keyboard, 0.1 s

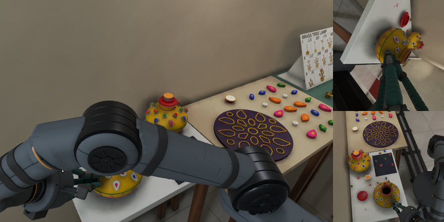R -158 570 440, 39 67 63, -56 -36 74, 14. Base. Camera 1426, 4 59 81, 100 -7 0

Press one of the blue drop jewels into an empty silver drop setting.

> a1 r2 z16
